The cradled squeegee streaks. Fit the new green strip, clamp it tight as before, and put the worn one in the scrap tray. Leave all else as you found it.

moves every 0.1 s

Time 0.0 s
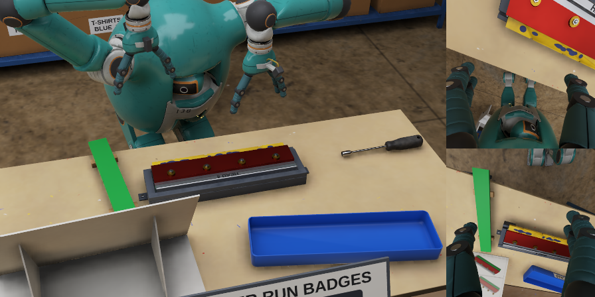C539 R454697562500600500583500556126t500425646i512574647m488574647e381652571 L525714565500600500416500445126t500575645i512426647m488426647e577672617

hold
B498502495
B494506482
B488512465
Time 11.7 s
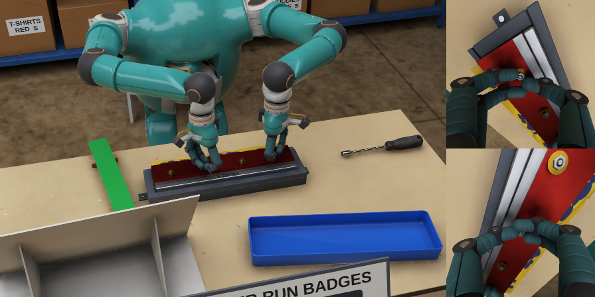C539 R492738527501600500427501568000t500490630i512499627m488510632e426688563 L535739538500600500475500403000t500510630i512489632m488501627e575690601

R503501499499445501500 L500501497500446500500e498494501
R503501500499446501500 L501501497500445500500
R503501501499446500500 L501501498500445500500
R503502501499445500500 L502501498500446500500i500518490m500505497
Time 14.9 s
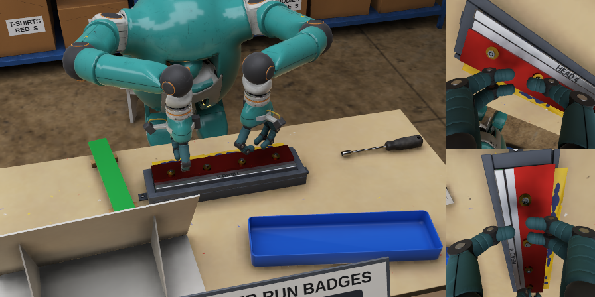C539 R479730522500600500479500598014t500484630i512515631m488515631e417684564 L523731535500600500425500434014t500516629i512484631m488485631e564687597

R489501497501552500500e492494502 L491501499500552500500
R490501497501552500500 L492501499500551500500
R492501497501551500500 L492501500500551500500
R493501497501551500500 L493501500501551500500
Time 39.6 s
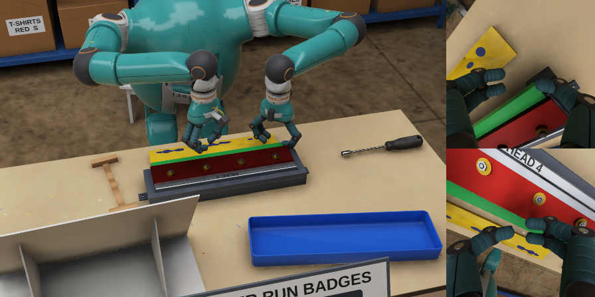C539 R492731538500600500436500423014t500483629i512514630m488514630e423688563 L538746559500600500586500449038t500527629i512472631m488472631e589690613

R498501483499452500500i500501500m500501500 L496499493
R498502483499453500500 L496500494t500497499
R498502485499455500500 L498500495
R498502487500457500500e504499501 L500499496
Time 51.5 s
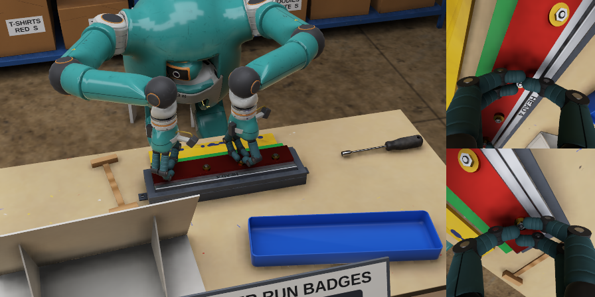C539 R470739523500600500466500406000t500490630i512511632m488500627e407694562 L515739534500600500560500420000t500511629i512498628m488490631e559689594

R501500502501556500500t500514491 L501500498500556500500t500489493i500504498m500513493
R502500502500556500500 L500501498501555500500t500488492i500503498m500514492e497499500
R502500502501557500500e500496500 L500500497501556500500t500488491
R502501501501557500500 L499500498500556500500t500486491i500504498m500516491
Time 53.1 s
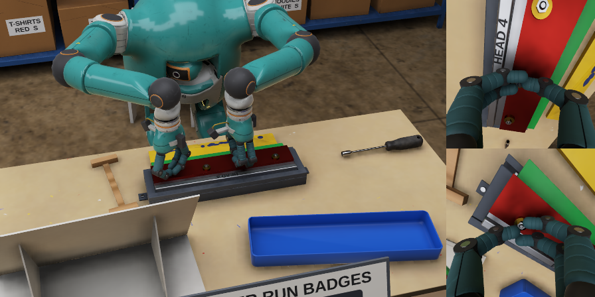C539 R472738522500600500557501582000t500491630i512511632m488500627e410689563 L513739532500600500460500592000t500510630i512501627m488489632e556693592

R500501499501555500500 L499500501500554500500
R500501499501546500500 L499500501501546501500
R500501499500535500500t500511493i500487493m500497498 L499501501501535501500t500490493i500503498m500513493
R501500499500521500500t500504498i500495498m500499500 L499500500500521500500t500496498i500501499m500505498
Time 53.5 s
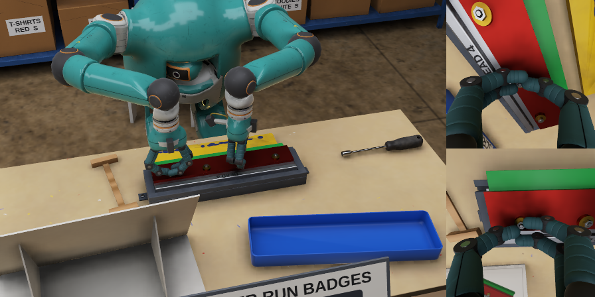C539 R471738521499600500597501526000t500491630i512511632m488500627e410688563 L513739533500600500527500596000t500510630i512501627m488489632e557694593

R502500500500508500500t500499500i500501500m500501500 L499500499500509500500t500501500i500499500m500499500
Rt500498500i500502500m500502500 Lt500502500i500498500m500498500
R501499500t500496500i500504500m500504500 L500499499t500504500i500496500m500496500
R501494500t500495500i500505500m500505500 L500494500t500504500i500495500m500495500
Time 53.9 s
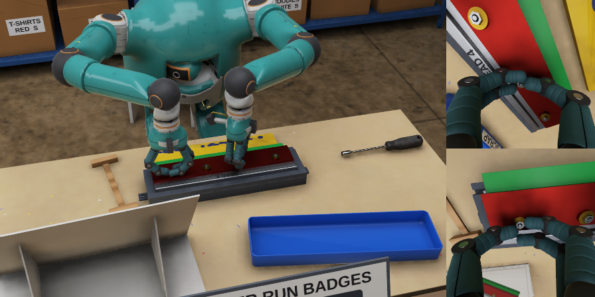C539 R471738521499600500598501519003t500487630i512513632m488502627e410688563 L513738533500600500534500594003t500513630i512498627m488487632e556694592

R500489500t500495499i500504499m500511502 L501489500t500505499i500489502m500496499
R500484499i500502499m500510502 L505483499t500503499i500489502m500498499
R501481497i500500499m500508503 L509481497i500491502m500500499
R501484496m500505502 L509484496i500495502
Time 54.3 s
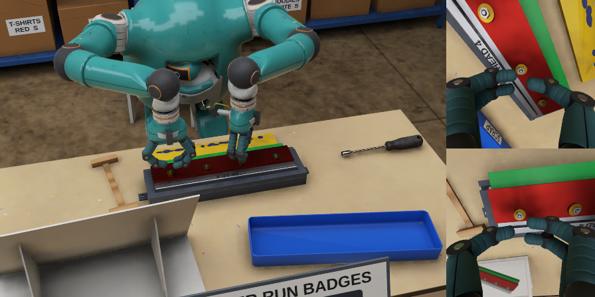C539 R472731520499600500598501519014t500484629i512516631m488513630e411685564 L515731532500600500534500594014t500516629i512487629m488485631e556690593

R500490497 L508490497
R500496498
hold
Rt500501500 L500500500t500499500
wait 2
Lt500507507i500493506m500494506
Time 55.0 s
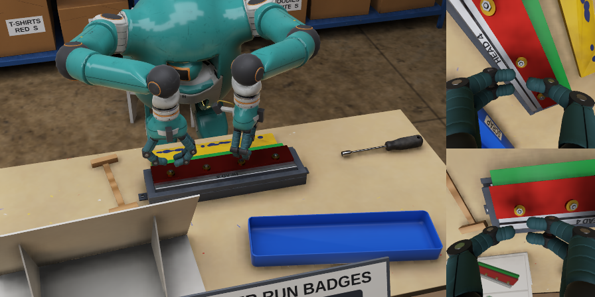C539 R472729520499600500598501519014t500484629i512516631m488515631e413684564 L517729532500600500534500594014t500516629i512485630m488485631e556689593

Lt500525517i500475516m500476516
Lt500544517i500460517m500460517
Lt500546509i500454509m500454509
Lt500535500
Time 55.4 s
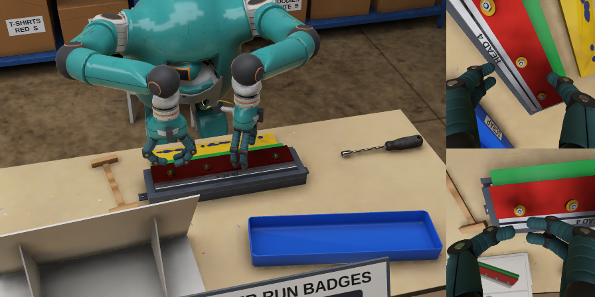C539 R472729520499600500598501519014t500484629i512516631m488515631e413684564 L517729532500600500534500594093t500557648i512447649m488447649e556689593

Li500479498m500479497
Li500490498m500490498
hold
R499499501t500496500i500503499m500505500 L500500500500498500500t500496500i500504500m500504500
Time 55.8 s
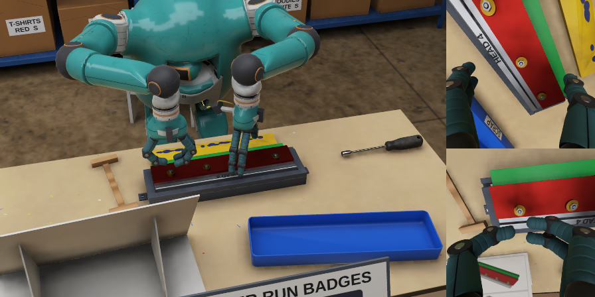C539 R472729520499600500598501519014t500484629i512516631m488515631e413684564 L517729532500600500534500594126t500574646i512427647m488426647e556689593

R496496504500500499500t500487501i500512500m500513500 L499500502500489500500t500488500i500512500m500512500
R492492508500499499500t500481504i500520505m500520505 L497500505499477500500m500511500
R488487513500498499500t500481510i500525516m500525516e483489505 L494500508499464500500t500491499i500510499m500510499
R486483517500497500500t500477514i500527514m500527514e480488507 L493500510500455500500t500494499i500510499m500510499
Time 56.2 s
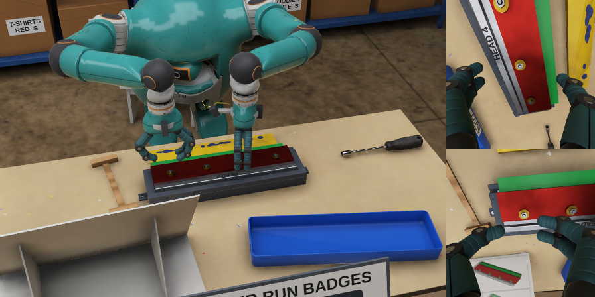C539 R468726523500600500598500521051t500467634i512535638m488534638e408682565 L515729534500600499502501600105t500562646i512439647m488439647e557689594

R484481519500496500500t500481511m500518509 L492500512500451500500t500494500i500511500m500511500
R483482520501496500500i500509502m500509502 L492501513500450500500t500494500i500512500m500512500
R482482521501495500500 L490501515500449500500t500493500i500513500m500512500
R481484522500495500500t500498500m500501500 L489500517500449500500t500493500i500511500m500511500e506494504
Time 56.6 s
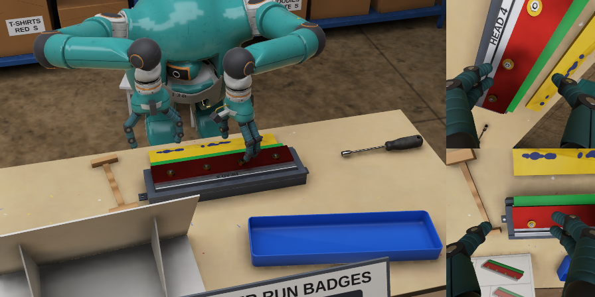C539 R461718532501600500596500527088t500448646i512552646m488552646e398678569 L512730540500600500433501574084t500554646i512454647m488453647e560688595

R480487523500495500500t500498499 L487501518500450500500t500492500i500505500m500505500e506493505
R479490524500494500500t500498500 L487503518500450500500t500492500i500504500m500504500
R479493524501494500500t500499500 L487505519500450500500t500491500i500502500
R479494524501494500500 L487505519499450501500t500500499i500503500m500503500
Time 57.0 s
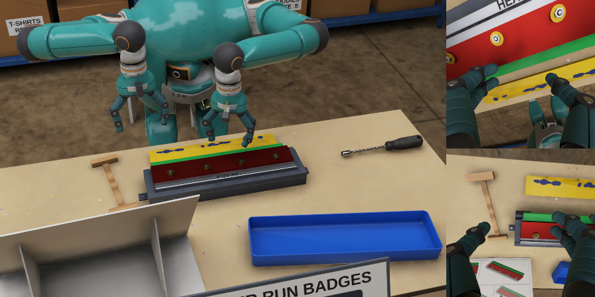C539 R452713542501600499594499535090t500446645i512553646m488553646e387677574 L506731548501600500400501508068t500545646i512460647m488460647e562685596

R478494525500494501500 L487506519500449501500t500492499i500509499m500510499
R478494525500495501500 L487506518500449500500t500498500i500501500m500501500
R479494524501495500500 L488506517500450500500t500488499i500506499m500506499
R479494524501495500500 L490507515500450500500t500499500i500496500m500496500e501492503
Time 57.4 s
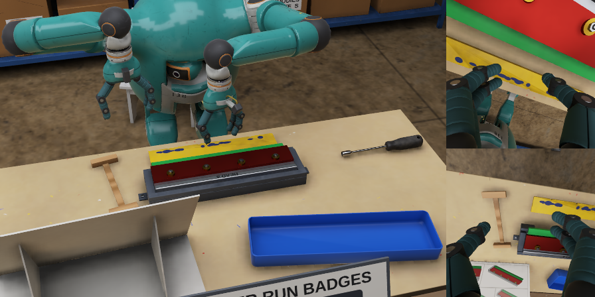C539 R442711553500600499590500543090t500446645i512553646m488553646e376677580 L500734556500600499422500437057t500539645i512465646m488465646e562684597

R479494525500495500500 L492508512500449500500t500501500
R479494525500495500500 L493507510500450501500
R480495522501496500500 L494507509500450501500
R482496519501497500500 L495507507500452500500
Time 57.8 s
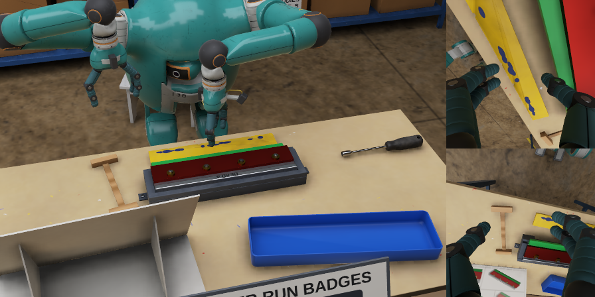C539 R434708562501600499587500549090t500446645i512553646m488553646e367677588 L498736560500600500477500403060t500539645i512462646m488462646e563681598

R486497516501498501500 L496506505500465500500
R491497511500498501500 L497504504500481500500
R496498505500499500500 L499502502500492500500
hold
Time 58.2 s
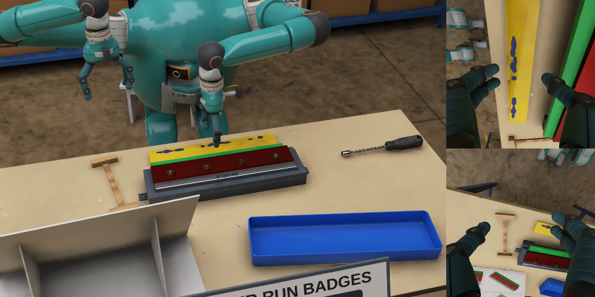C539 R429707569500600499586500552090t500446645i512553646m488553646e363677592 L496739562500600500522500402061t500540645i512461646m488461646e562681598

hold
R500501500 L499511500501500500500
L499521500502500501500
L500525500
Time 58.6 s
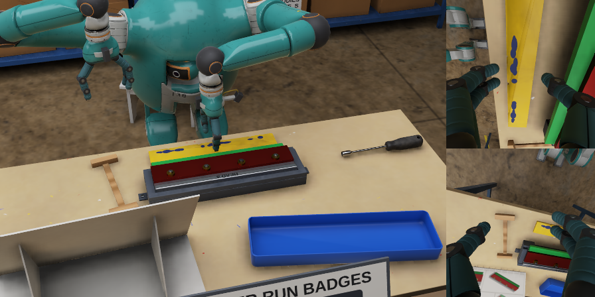C539 R429707569500600500586500551090t500446645i512553646m488553646e363677592 L496743563500600501522501402061t500540645i512461646m488461646e562683597

L500522500t500496500i500504500m500504500
L500515501t500495500i500505500m500505500e498504498
Re500499501 L500507500t500495500
L500502500t500495500i500505500m500505500
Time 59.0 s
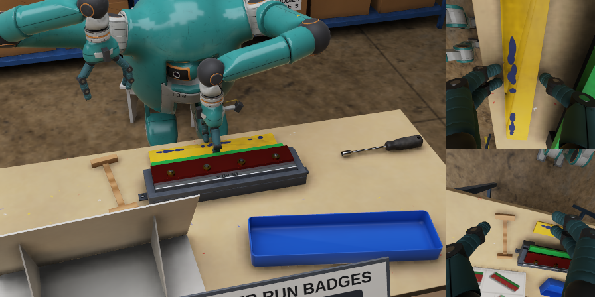C539 R429707569500600500586500551090t500446645i512553646m488553646e363677592 L496750562499600501522501402054t500536645i512465646m488465646e562686596

L500502501501500500500i500504500m500505500
Lt500495500i500504500m500505500
Li500504500m500504500
Lt500495500i500504500m500501500
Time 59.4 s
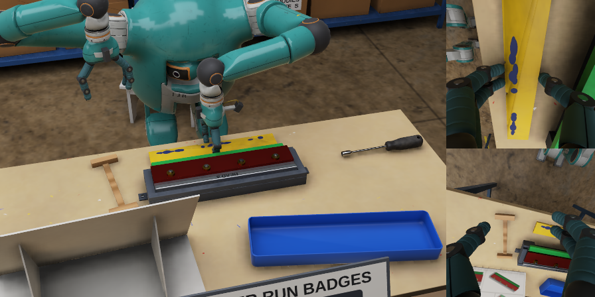C539 R429707569500600500586500551090t500446645i512553646m488553646e363677592 L496750563499600501522501403048t500535646i512470646m488470646e562686596

Lt500499500i500499500
Lt500491498i500505499m500506499
Lt500483496i500511498m500512498
L500500500t500477494i500516496m500517496
L500493500
L501484500t500477494i500516496m500517496
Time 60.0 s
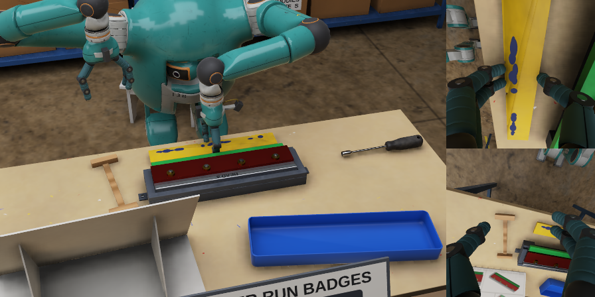C539 R429707569500600500586500551090t500446645i512553646m488553646e363677592 L496749563499600502522502402044t500532645i512471646m488471646e562685596

L505472500i500517496
L510463499
L519460496
L528463491500501500500
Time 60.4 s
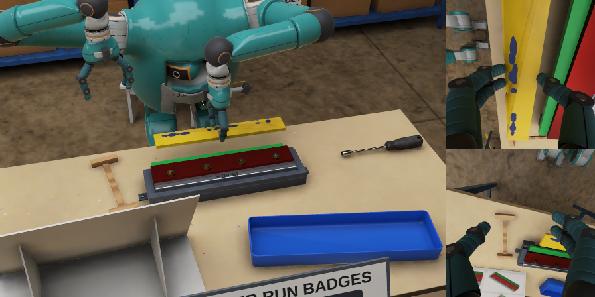C539 R429707569500600500586500551090t500446645i512553646m488553646e363677592 L500735562499600502522502403044t500532645i512471646m488471647e565679600

L537475483500503500500
L542487475500504500500
L544493472500505500500
L544495471500505500500
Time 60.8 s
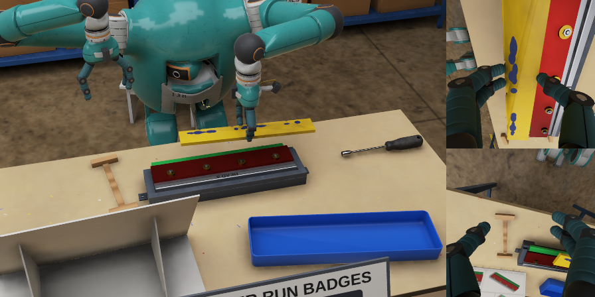C539 R429707569500600500586500551090t500446645i512553646m488553646e363677592 L518727552499600502516502401044t500532645i512471646m488471647e571679603

L544498473500505499500
L545500474500504499500
L545502475500504500500
L545503476500504500500
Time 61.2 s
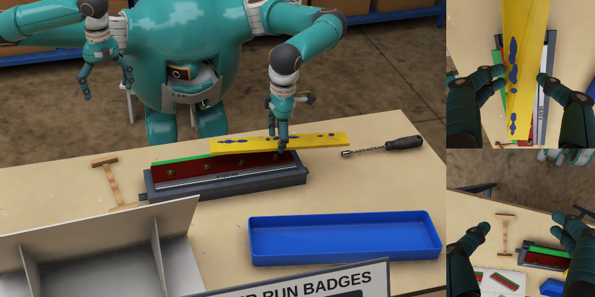C539 R429707569500600500586500551090t500446645i512553646m488553646e363677592 L538727540499600502510503401044t500532645i512471646m488471647e574682603

L542504477499504499500
L538503479499503499500
L531502484500503500500
L522501489
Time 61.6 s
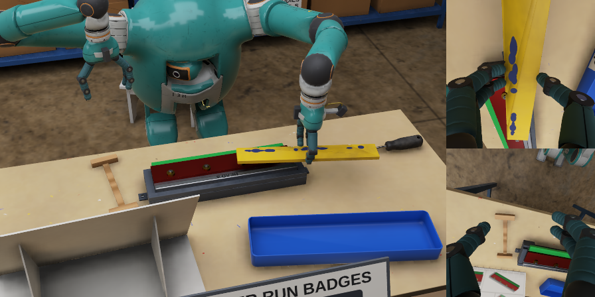C539 R429707569500600500586500551090t500446645i512553646m488553646e363677592 L556729531499600503504503400044t500532645i512471646m488471647e572684601

L511500494
hold
L500500500499501499500
hold
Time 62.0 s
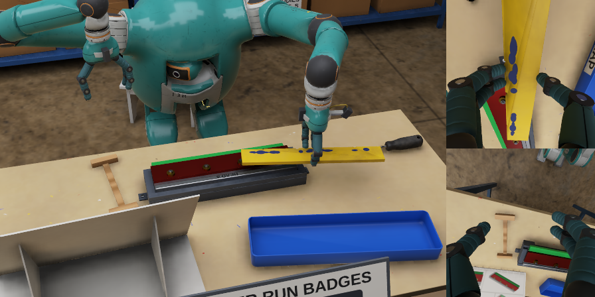C539 R429707569500600500586500551090t500446645i512553646m488553646e363677592 L558729530500600502504502400044t500532645i512471646m488471647e571685601

hold
B501500500
B508500500
B520500500
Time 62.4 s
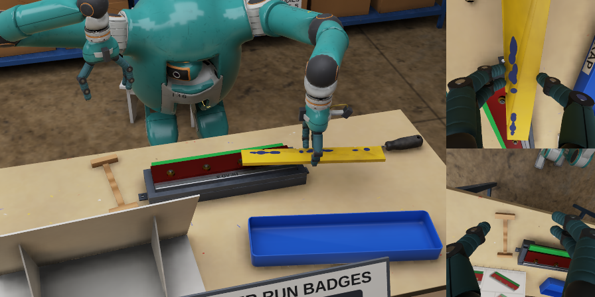C539 R429707568501600499586500551090t500446645i512553646m488553646e363677591 L558728529500600501503501400044t500532645i512471646m488471647e571685600

B533499501
B545499501
B554500501
B560500501
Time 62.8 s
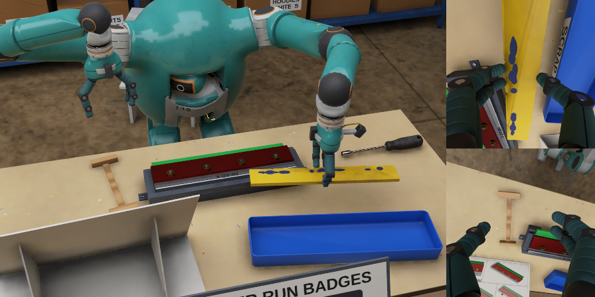C539 R433707550501600499586500552090t500446645i512553646m488553646e367677573 L562729511500600501504501400044t500532645i512471646m488471647e576685582

R501500499 B561499501
B558499501
B553500501
B544500501
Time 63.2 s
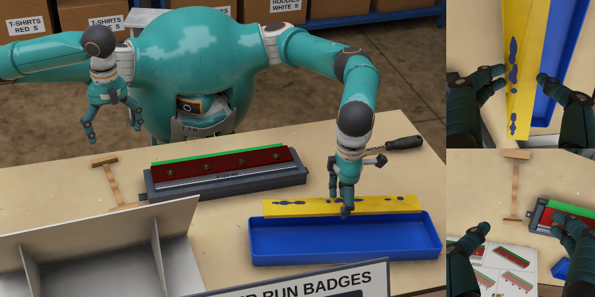C539 R440707521500600500585500552090t500446645i512553646m488553646e374677547 L569729483500600502504502400044t500532645i512471646m488471647e582685557

L500498502 B533500500
B519500500
hold
hold
